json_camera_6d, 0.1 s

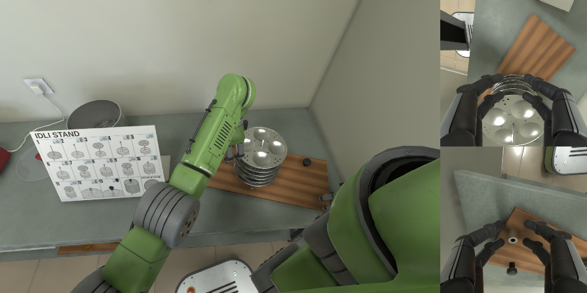R 421 207 794, -9 32 94, -96 24 -17, 34, tips 18 -25 146, 18 25 146, -18 24 146, -18 -25 146. L 30 16 700, -3 58 82, -33 -78 54, 33, tips 18 25 147, 18 -25 147, -18 -25 147, -18 24 146. Base. Camera 811, 0 -57 -82
{"right": {"position": [0.421, 0.207, 0.794], "rotation": [0.278, 0.918, -0.283, -0.957, 0.239, -0.167], "gripper": 0.034, "thumb": [0.018, -0.025, 0.146], "index": [0.018, 0.025, 0.146], "middle": [-0.018, 0.024, 0.146], "ring": [-0.018, -0.025, 0.146]}, "left": {"position": [0.030, 0.016, 0.700], "rotation": [-0.943, 0.253, -0.214, -0.330, -0.776, 0.538], "gripper": 0.033, "thumb": [0.018, 0.025, 0.147], "index": [0.018, -0.025, 0.147], "middle": [-0.018, -0.025, 0.147], "ring": [-0.018, 0.024, 0.146]}, "base": [0.000, 0.000, 0.000]}

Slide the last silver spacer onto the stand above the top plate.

{"right": {"position": [0.422, 0.212, 0.801], "rotation": [0.278, 0.918, -0.283, -0.957, 0.239, -0.163], "gripper": 0.030, "thumb": [0.018, -0.023, 0.145], "index": [0.018, 0.022, 0.145], "middle": [-0.018, 0.020, 0.145], "ring": [-0.018, -0.021, 0.145]}, "left": {"position": [0.030, 0.016, 0.700], "rotation": [-0.943, 0.253, -0.214, -0.330, -0.776, 0.538], "gripper": 0.033, "thumb": [0.018, 0.025, 0.147], "index": [0.018, -0.025, 0.147], "middle": [-0.018, -0.025, 0.146], "ring": [-0.018, 0.025, 0.146]}, "base": [0.000, 0.000, 0.000]}
